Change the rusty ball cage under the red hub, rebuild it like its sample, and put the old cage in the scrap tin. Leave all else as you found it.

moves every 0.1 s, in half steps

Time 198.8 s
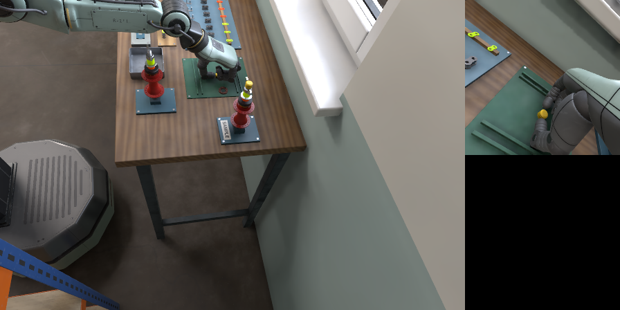C558 R508671427503600501598497517011t522535629i523578631m508552589r486549580e396596397

Rt500505500
Ri500495500
Ri500495500
Ri501495500
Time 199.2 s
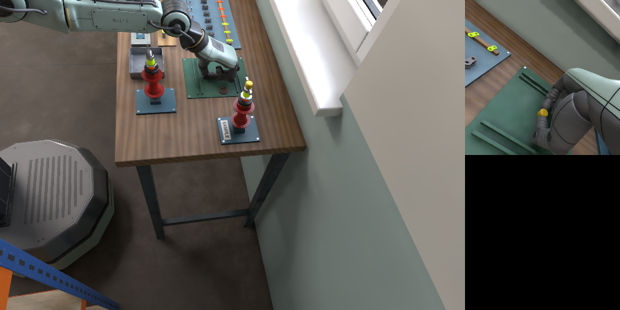C558 R508671427503600501598497517004t522539629i524572631m508552589r486549580e396596397

Rt500497500i500499500
Rt500499499i500499499m500500499r500500499
Rt501503498i501497498m500500497r500500496
Rt501506497i501494497m500500496
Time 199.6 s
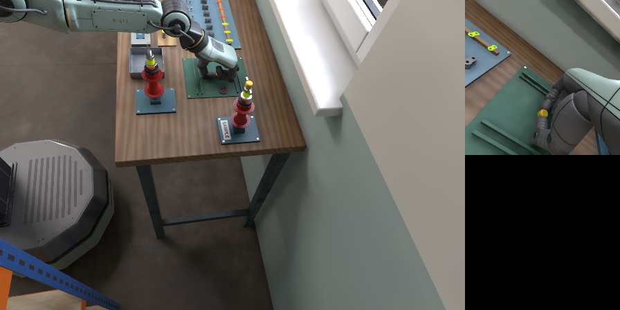C558 R508671427503600501598497517004t522539628i525570630m508552587r486549577e396596397

Rt501505498m500500496r500500496
R500484500t501505499m500500496r500500497
R500462500m500500496r500500497
R500434500i501495499m500500496r500501497
